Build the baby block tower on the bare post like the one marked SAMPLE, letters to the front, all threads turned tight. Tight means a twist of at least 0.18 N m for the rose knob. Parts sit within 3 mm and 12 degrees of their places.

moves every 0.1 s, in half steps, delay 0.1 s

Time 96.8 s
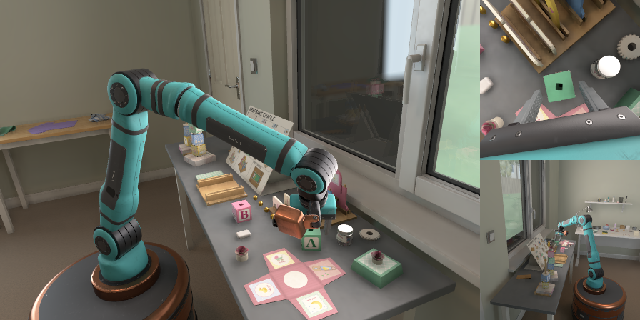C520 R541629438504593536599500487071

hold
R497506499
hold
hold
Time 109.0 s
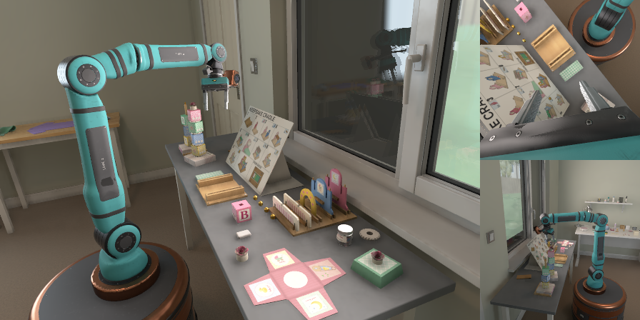C520 R472567581494594466401500516075

R588534374499586498500
R587534376499586499500
R587532375498586499500
R589532375498588499500
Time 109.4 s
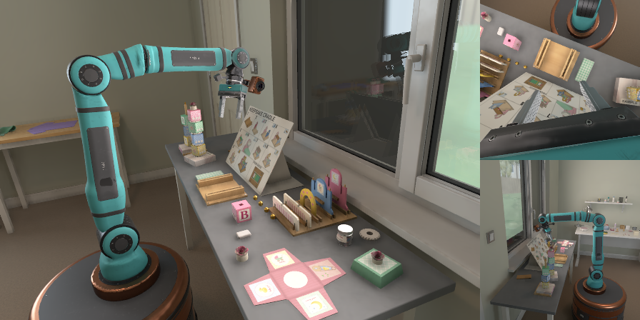C520 R486573561478594472421499561075

R588532376498588499500
R589534374500588500500
R587534374500586500500
R588532376500586500500
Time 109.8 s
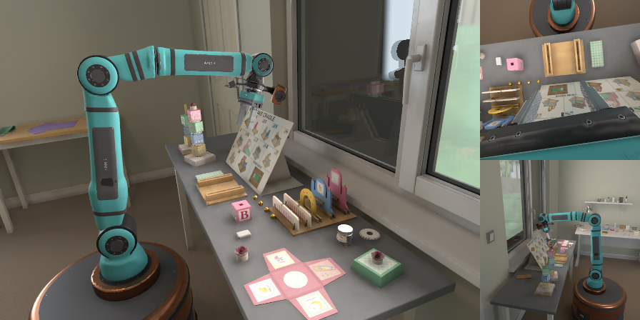C520 R501578541467593487460499592075

R589532376498588500500
R588532376498588499500
R588534375497588499500
R588532377499586498500
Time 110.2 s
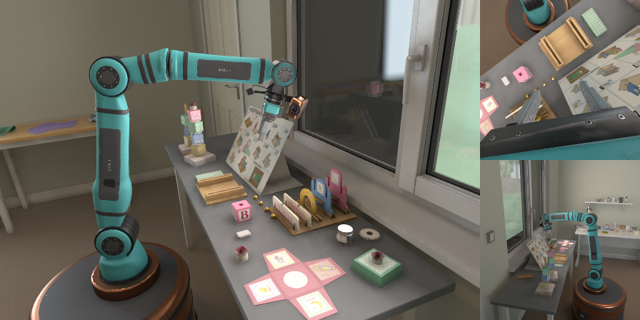C520 R515583521464593504509500600075

R590534378500586500500
R590534379500588500500
R588534381500588500500
R588534381498588499500
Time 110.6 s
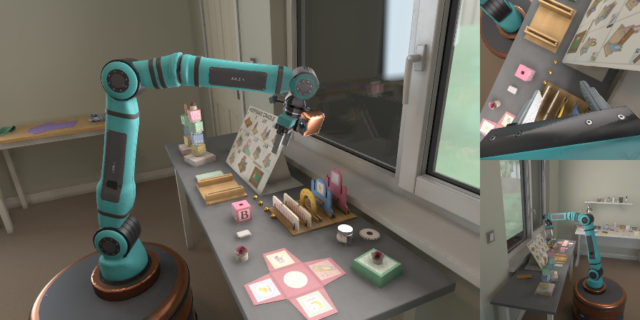C520 R530589502470593521556500583075

R588534380498586499500
R590536381498586499500
R588538382498586500500
R589540383500588500500
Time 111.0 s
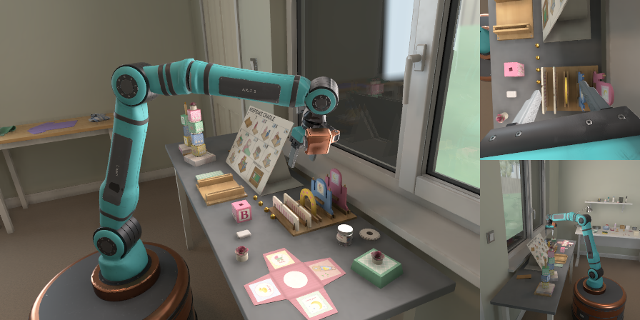C520 R545595482483593532589500546075

R588544387500588500500
R590552393500588498500
R592560401499586498500
R592568411499586498500
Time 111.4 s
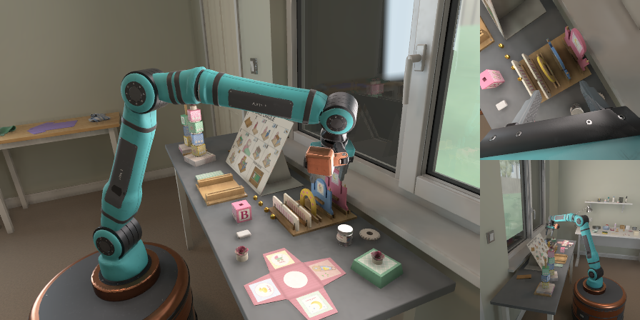C520 R560603463500593536600501497075

R592576420499586498500
R590584434499584498500
R587590448499576499500
R574592465498562499500
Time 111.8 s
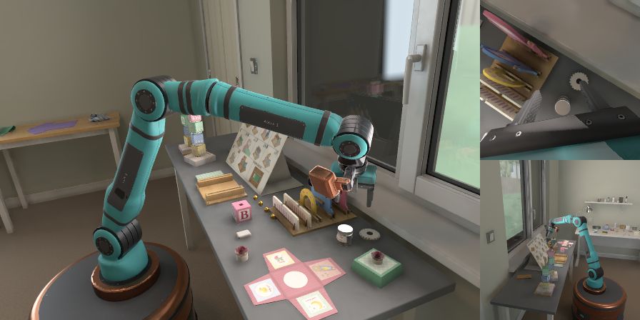C520 R576616450517593532587500451075

R560588479500546500500
R541574494500528500500
R526556505
R512532509
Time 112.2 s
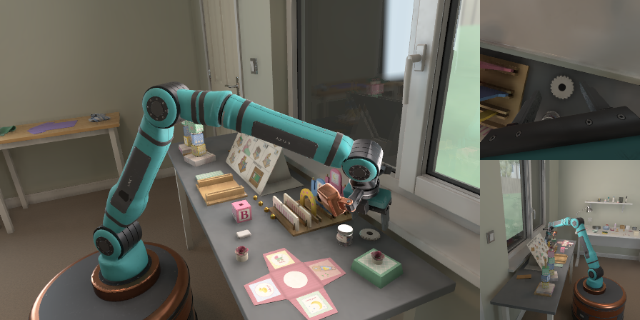C520 R586630447524593526572501430075

hold
hold
hold
hold
R498508499
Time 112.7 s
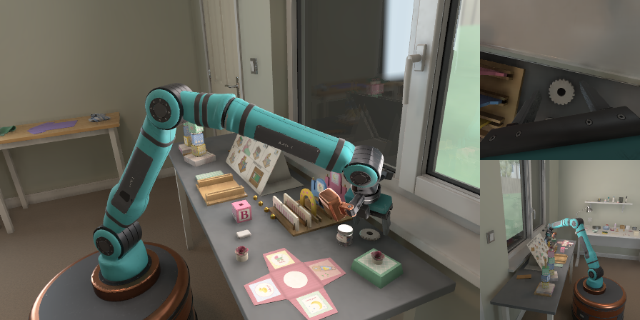C520 R587634448525593526571501430075

R496520499
R496526499
R496524501
R497514501
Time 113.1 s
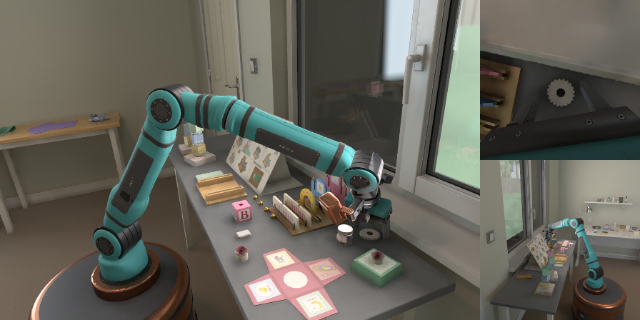C520 R587637447525593526571501430075

hold
hold
hold
hold
R497496501498500499469
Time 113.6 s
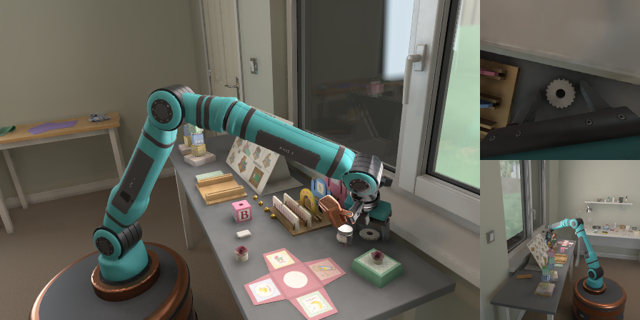C520 R587639447525593526571501430075

hold
hold
R498496499
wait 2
R497486501
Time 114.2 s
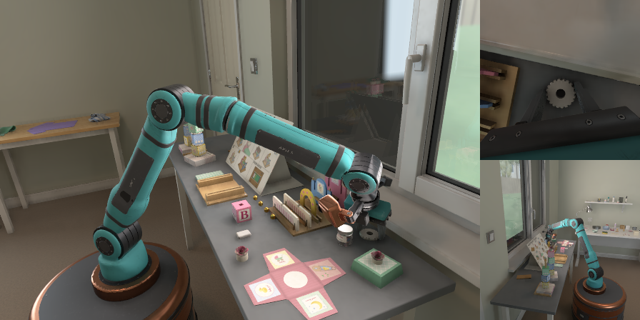C520 R587639447525594525571500430055

R497468501
R495438502
R487408506500498500500
R473382516500494500500
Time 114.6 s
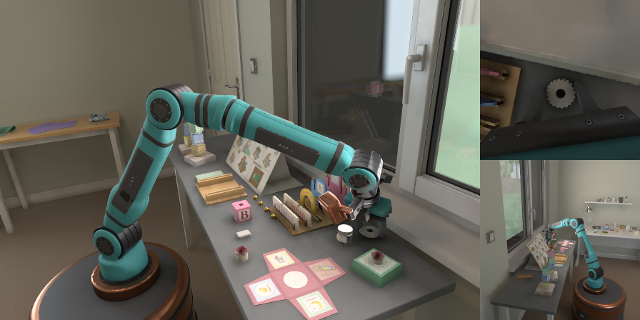C520 R587635447525594525571500430055

R457364527500490500500
R438360542501486498500
R426366556501482498500
R413382573502480501500
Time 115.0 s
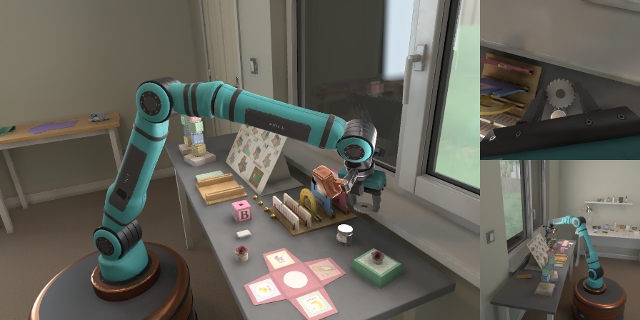C520 R581615451524593526574500433055

R405402592502480501500
R400420608501482503500
R398434619500482500500
R400446623500482500500
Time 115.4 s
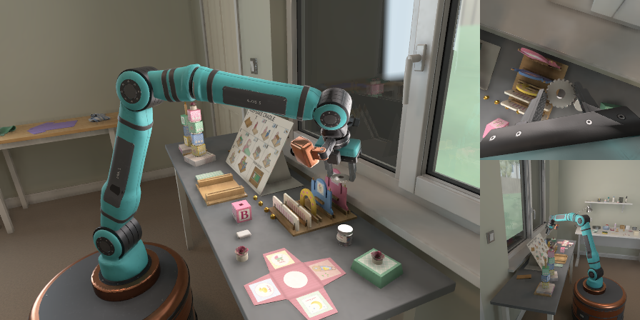C520 R566598465521593529581500442055

R399454627500482500500
R399458629500482500500
R398458630500482500500
R399460630502482501500
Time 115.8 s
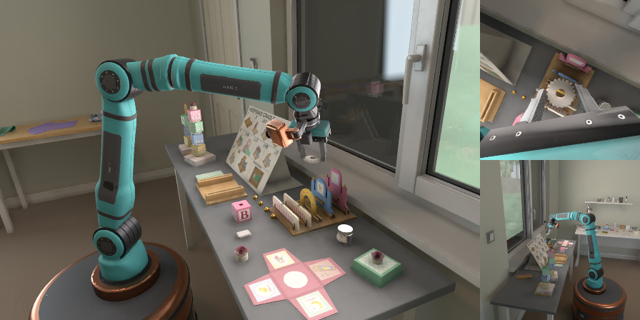C520 R550590486518593530587499450055

R400462630501482503500
R401464631500482503500
R403462633500482500500
R405462634500482500500
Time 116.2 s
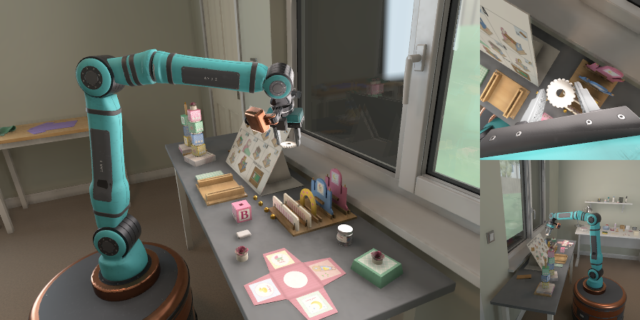C520 R534584507515594532591500459055

R405462637500484500500
R407464637502484501500
R409464639501482501500
R410464638501482501500
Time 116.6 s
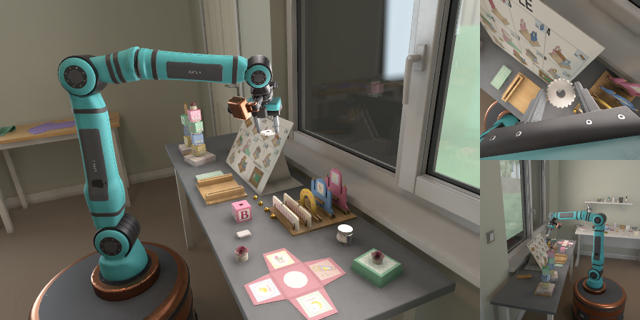C520 R519578529512594532595499467055

R411464640500482500500
R412464640500482500500
R412464641501482499500
R413466640503482500500
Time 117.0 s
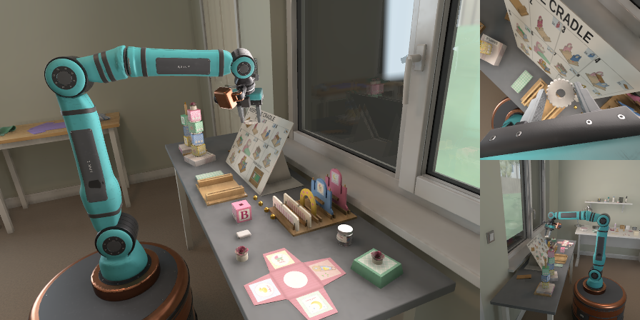C520 R504573552508594533597500477055

R413464641503482500500
R413466641501482502500
R413464641501482502500
R413464639501482502500
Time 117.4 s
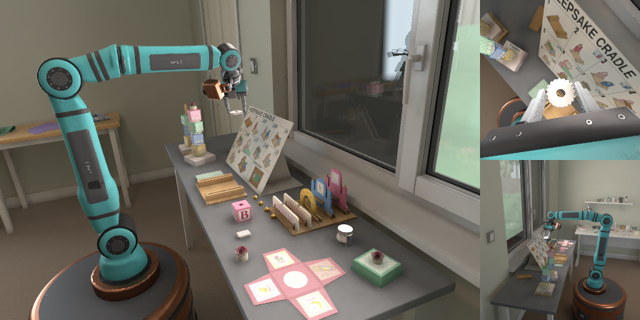C520 R490568575505594534599499487055

R412464640503482501500
R412466640503482501500
R412466640503482501500
R411468642501482502500
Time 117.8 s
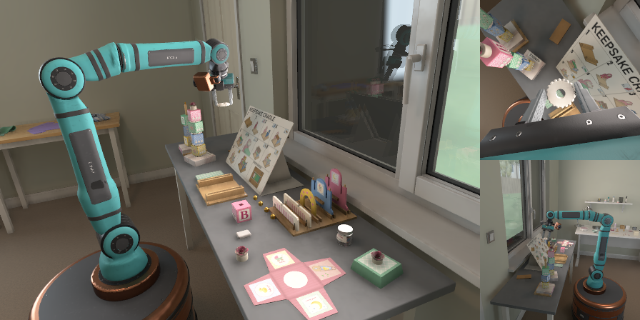C520 R476563597502594534600499497055

R411472642501482502500
R408476641501484502500
R405480639503484501500
R402488637503482501500
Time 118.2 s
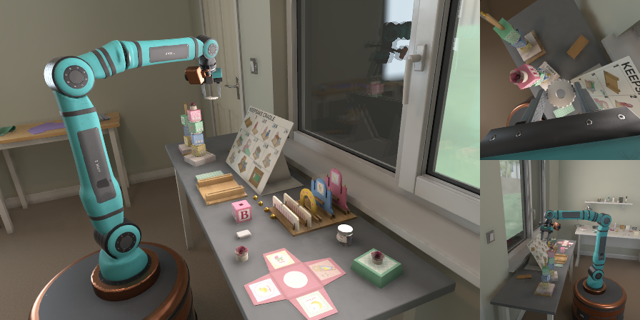C520 R462558620498594533600500506055

R398500633503482501500
R394512628503482501500
R390522623504484501500
R395528614504484501500
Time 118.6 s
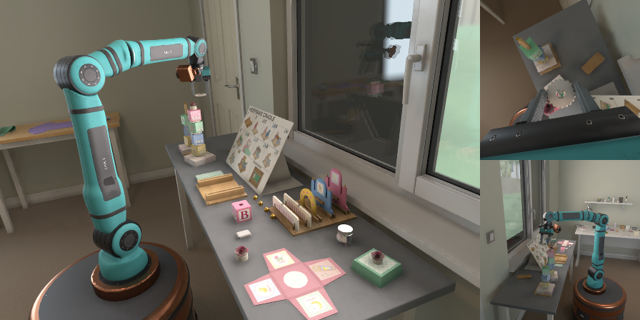C520 R446558642495594533599500516055

R403528599504486501500
R421526581502488501500
R441518559502492501500
R462512538502494501500
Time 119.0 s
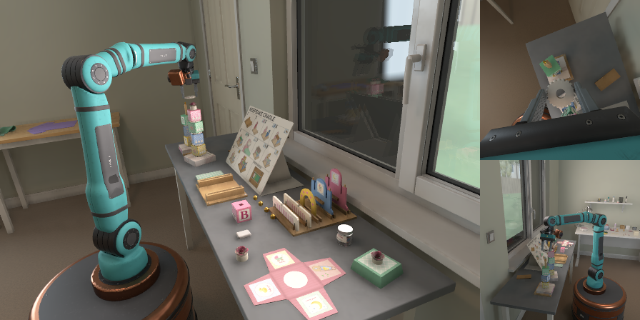C520 R429563659492594534597499524055

hold
hold
hold
hold
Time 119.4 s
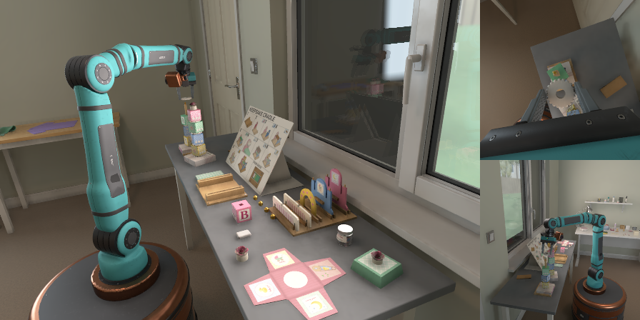C520 R425564664491593535597500526055

hold
hold
hold
R501496494
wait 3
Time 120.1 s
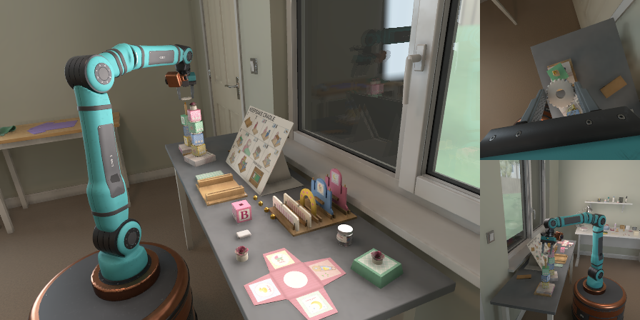C520 R425564664491593535597500526055

hold
R492498514
R485500529
R478504545
R476508552
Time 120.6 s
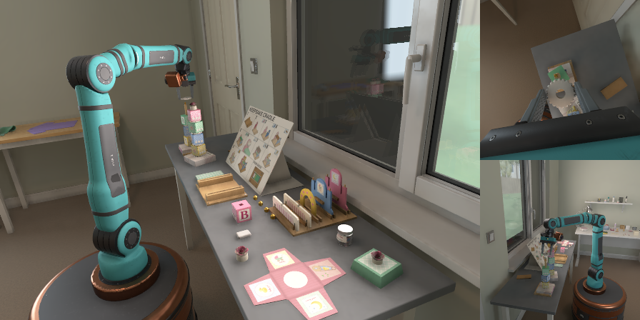C520 R424565667491593535597500526055

R478516543
R483522528
R493526514
R495530505
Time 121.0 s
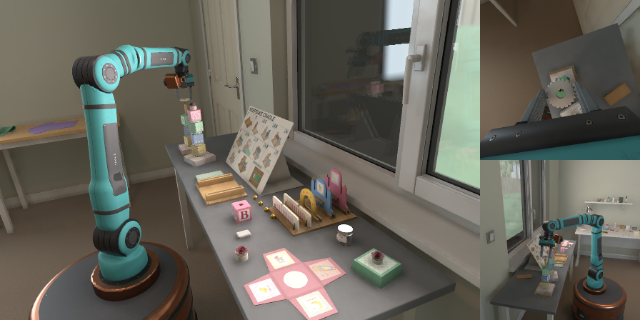C520 R421568674491593535597500526055

R498532500
R498534498
R499538496
R499546496
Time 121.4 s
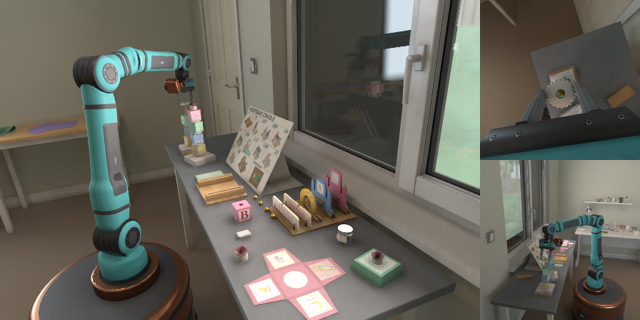C520 R420573674491593535597500526055

R499556496
R500560498
R499554496
R499540496
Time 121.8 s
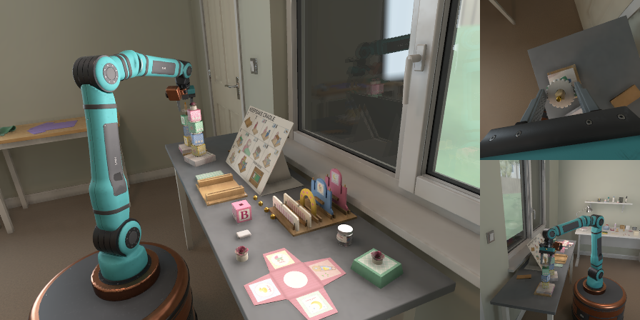C520 R420583674491593535597500526055

R499522496
hold
hold
R500500498
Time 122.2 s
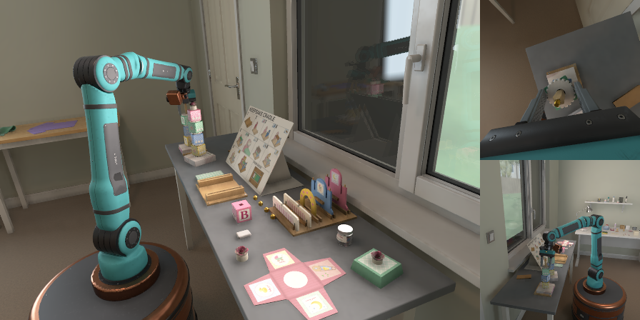C520 R420587674491593535596500526055

hold
hold
R500500498500500500519
hold
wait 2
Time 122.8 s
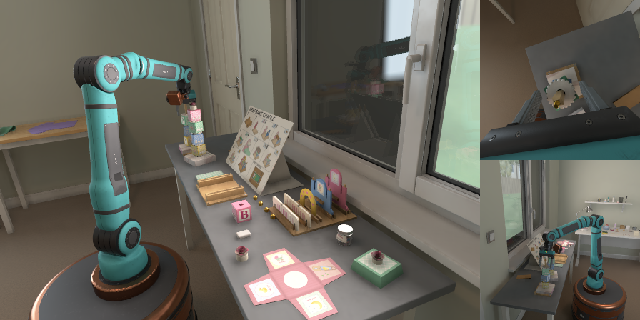C520 R420588674490593535596500526074

R501486492
R503470485
R509448470500498500500
R515426450500496498500
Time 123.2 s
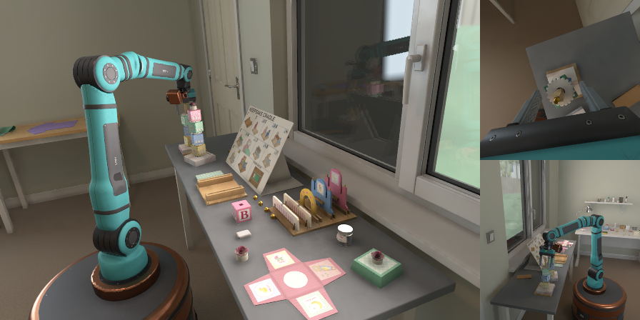C520 R421585673490593535596500526074

R525412426498490498500
R537406400496484499500
R545412378494478499500
R552422366493472497500
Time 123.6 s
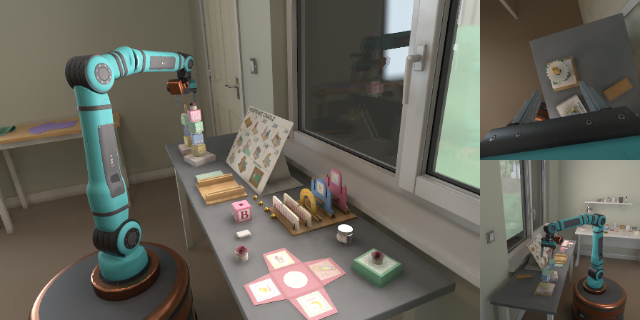C520 R425572661489594533595500532074

R556432358492468497497
R560444353491466495500
R562460350492466495500
R563478346492464494500
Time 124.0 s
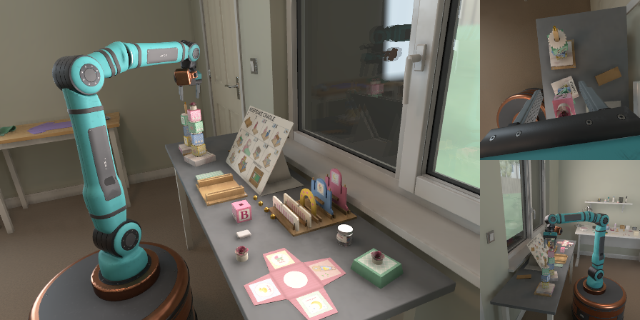C520 R435561638485595527587500549071

R561498344492462494500
R560516344492462494500
R558532343492462494500
R556540345493462493500
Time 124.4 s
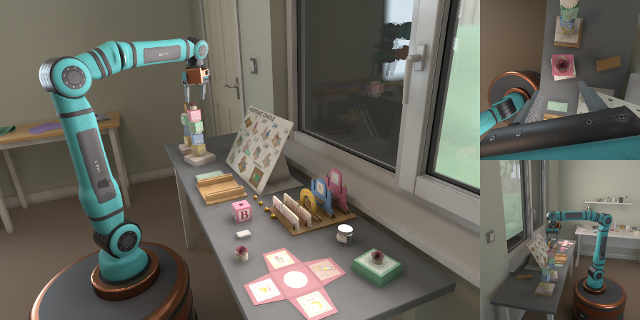C520 R445561613483597520575499566071

R555548346493460493500
R554552347493460493500
R555554348491460492500
R553554348492460492500
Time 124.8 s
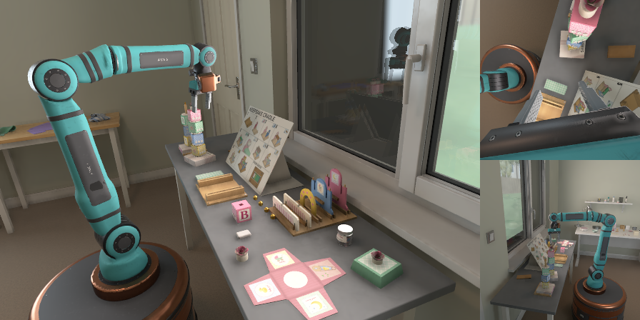C520 R454569588483598513559499581071

R554556349494460490500
R553556349495462490500
R553558349495462490500
R554558349495462490500
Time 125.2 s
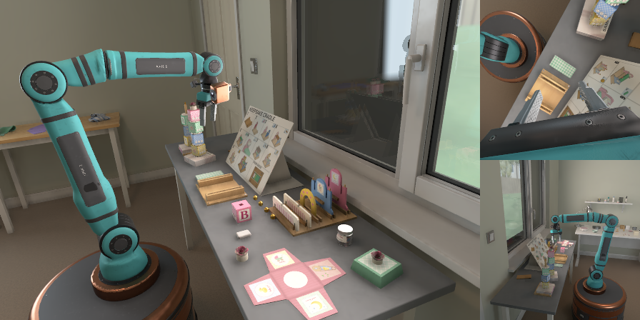C520 R463578564485599508539499592071

R554558349495460490500
R552558349495460490500
R552558349495460490500
R552558349497460490500
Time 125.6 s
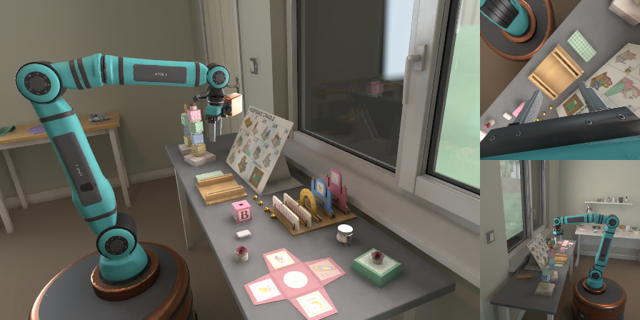C520 R472587540489599503518499598071

R552558351497460490500
R552560350498462490500
R552562353498462490500
R551566352498462490500
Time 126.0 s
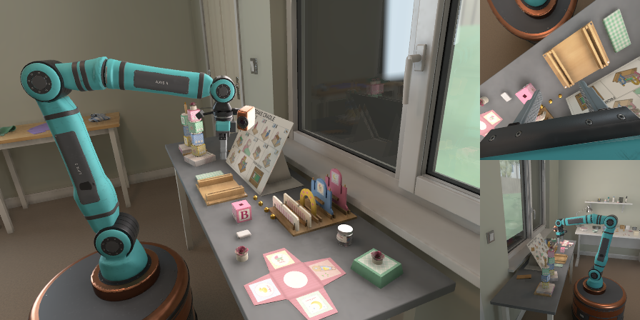C520 R480597516493600501496499600071

R550570356499462491500
R547576362499464491500
R542584379499468491500
R534586402499474493500
